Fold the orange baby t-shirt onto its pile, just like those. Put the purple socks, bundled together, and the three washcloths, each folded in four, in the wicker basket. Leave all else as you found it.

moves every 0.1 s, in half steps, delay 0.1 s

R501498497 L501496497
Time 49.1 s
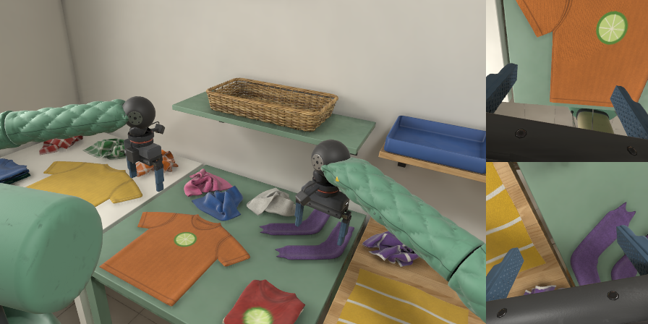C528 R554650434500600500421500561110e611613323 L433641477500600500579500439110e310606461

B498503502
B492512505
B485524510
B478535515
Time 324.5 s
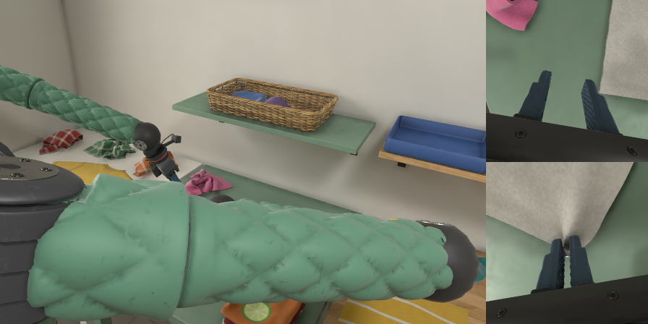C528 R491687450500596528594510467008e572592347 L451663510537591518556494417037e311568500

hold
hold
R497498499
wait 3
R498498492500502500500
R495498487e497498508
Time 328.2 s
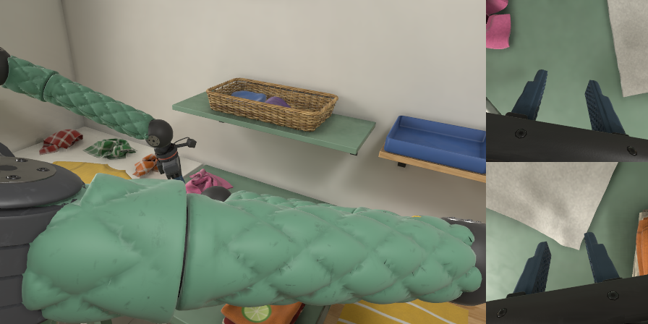C528 R490674435501598521595506468046e576583340 L455664507526596509516505401046e324562503

R522480507493474499500 L508502494503534510503
R522482509493474499500 L509502491503532510500e543496505
R523486506495474498504e501476511 L511502490500532509500e543496505
R524490508495472498500 L512502492500534509500
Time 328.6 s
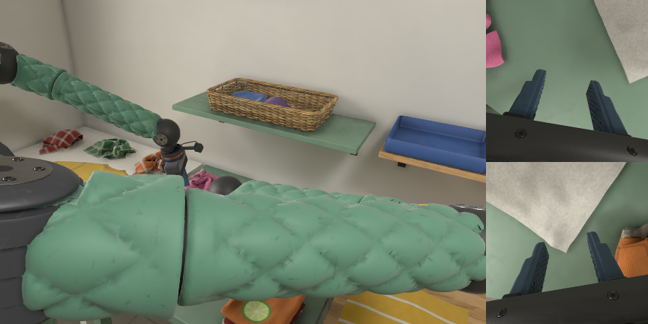C528 R495670437498599515599504486051e578577340 L458665506521598505491507401049e331560504

R523494506495472498500 L510502493502534508500
R522496507495472498500 L512504489501534506500
R522496507497474499500 L512504489499532507504
R520496508497472499500 L513504486501534506500
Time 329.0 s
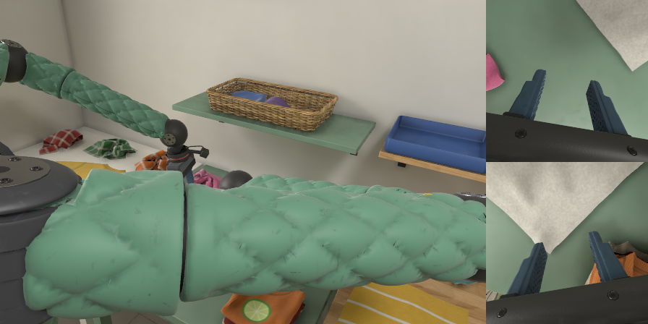C528 R500670439497599511600503507050e578574340 L460666504516599500466506406049e336560504

R522498507497470499503 L515504486500534504500e543508501
R522500507497468499500 L515506486500534504500e543508501
R522500507497468499504 L515506486498534505500e545512500
R521502510497466499500 L517508485498534505500e542518499
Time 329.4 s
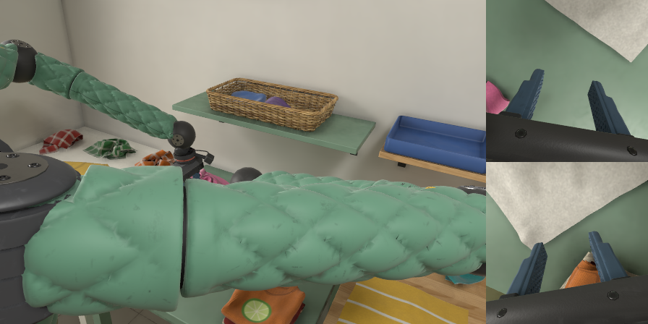C528 R505670441495599509596503526052e578572340 L464668502512599497446504416053e341559504

R522500511499464498500 L518504486499532503500e542512499
R520506508500468500500 L514508484499530503503
R516504505500472500500 L513504486499526503500
R512502505500478500500 L511502490499520503500
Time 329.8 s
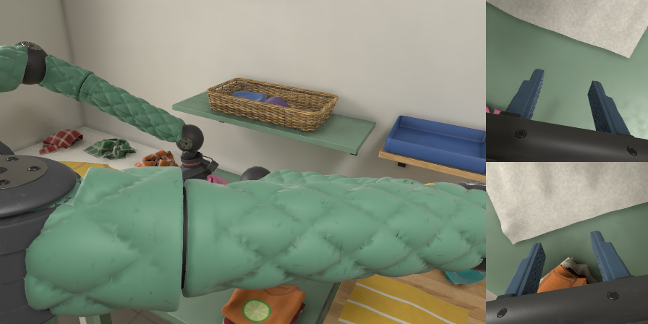C528 R510671443493600506585503552054e578570341 L468670499507600493425501433056e349561504

R506502504499484498500 L507502492500514500500
L502500495500508500500
R498496501500498500500
R497496499e496500513
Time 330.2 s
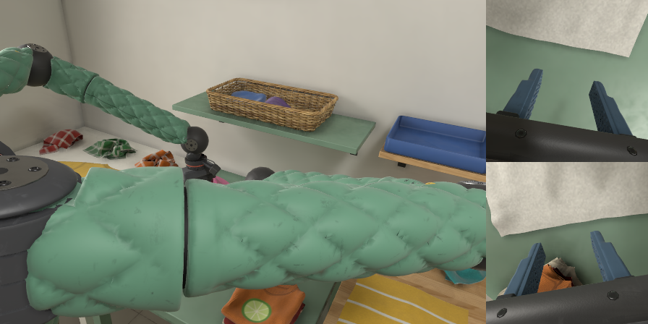C528 R512672444493600505580503560054e578570341 L470671497506600492420500441056e351562504

hold
hold
hold
hold
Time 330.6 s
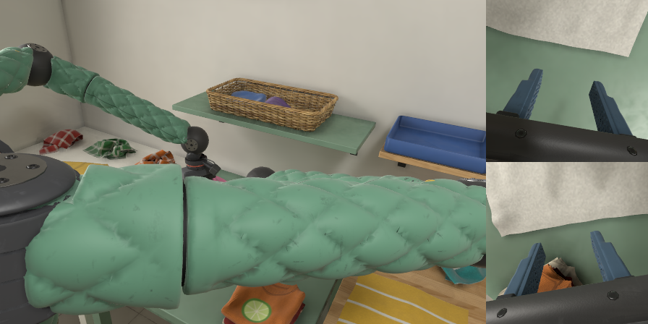C528 R512672444493600505580503560054e578570341 L470671497506600492420500440056e351562504

L496496500
R496496500 L494498501
L494498501
hold
hold
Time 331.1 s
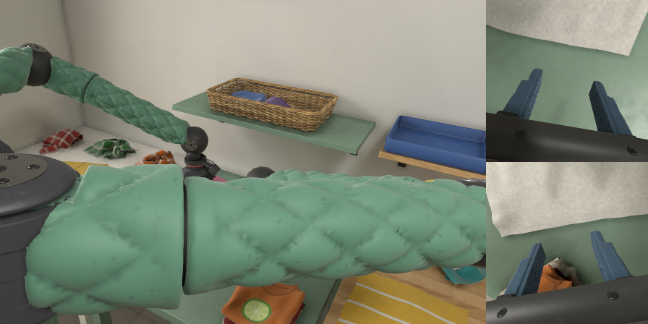C528 R512672444493600505580503560054e578570342 L469671498506600492420500440056e351562504

hold
R496498502 L506498495500500500497
R494500505502502499496 L514500488500502500500
R494504510 L523506484
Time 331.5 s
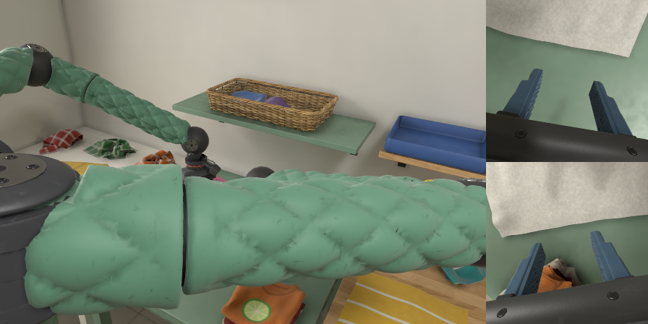C528 R511672444493600505580503560054e578570342 L471671497505600492419500441053e353562504

R493508513501504497493 L530510480502504499495
R489512514501504497500 L533516476502504499500
R489516514501504497500 L533520476500504500500e552524491
R490522512 L528524476500504500500e547522492
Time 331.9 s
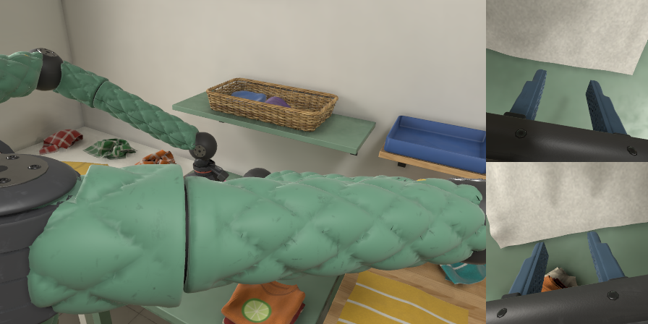C528 R510675448494600506582501557047e577572346 L478675492505600492418500443048e361565503

R491526509502502499500 L522526482502502499497
R493528508502502499500 L515530486
R495526507502502499497 L511528490
R493530504 L505530493
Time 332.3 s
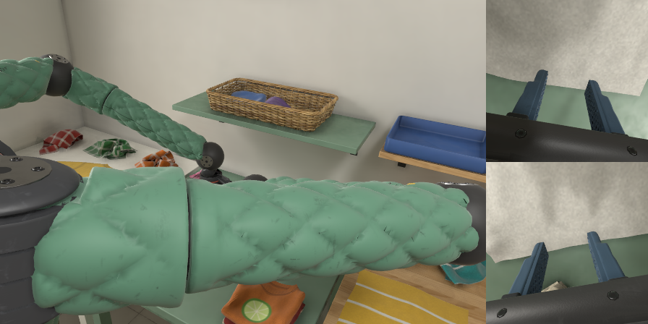C528 R509682450495600507583500556047e575576349 L482682489505600493417500444045e366569501

R494530501e489520522 L502530495
R496524502e490514521 L498526496
R498516501 L497516499
R497508499 L497508499
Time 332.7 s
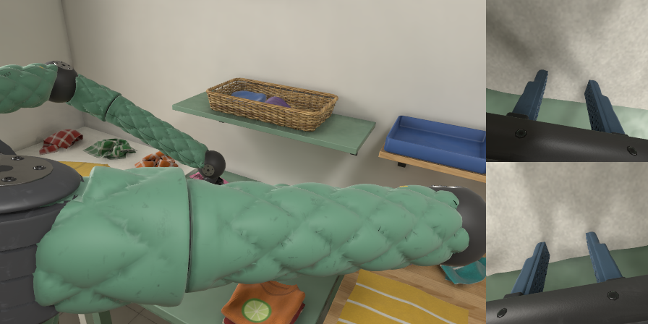C528 R509688450495600507583500556044e574578351 L483688489505600493417500444045e368573501

hold
hold
hold
R497498499 L497498499
R497502499 L497502499
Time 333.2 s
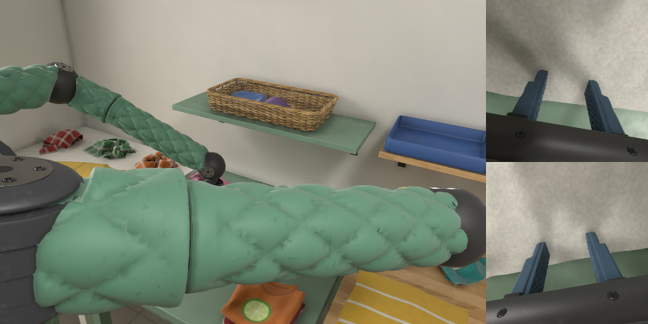C528 R509688450495600507583500556044e574578351 L483688489505600493417501444045e368573501

R497504499 L497504499
R497504499 L497504499
R497502499 L497502499
R497502499 L496504497
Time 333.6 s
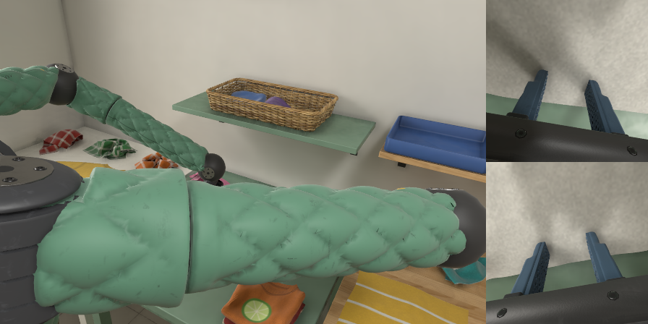C528 R509689450495600507583500556044e574579351 L483689489505600493417500444045e368574500

R497504499 L498504496
R497504499 L499504498
hold
R497504499
